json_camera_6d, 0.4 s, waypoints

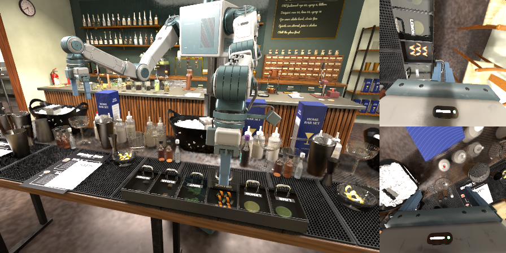R -495 -146 881, -1 94 35, 79 22 -57, 110. L 78 117 434, -5 98 20, -22 19 -96, 7. Camera 407, 1 -94 -35
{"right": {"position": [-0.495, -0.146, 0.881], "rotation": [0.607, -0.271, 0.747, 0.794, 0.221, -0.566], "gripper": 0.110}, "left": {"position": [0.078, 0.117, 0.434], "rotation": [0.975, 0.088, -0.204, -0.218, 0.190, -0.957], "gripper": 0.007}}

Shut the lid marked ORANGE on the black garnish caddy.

{"right": {"position": [-0.495, -0.146, 0.882], "rotation": [0.608, -0.270, 0.747, 0.794, 0.220, -0.567], "gripper": 0.110}, "left": {"position": [0.092, 0.102, 0.497], "rotation": [0.974, 0.088, -0.208, -0.225, 0.336, -0.915], "gripper": 0.006}}
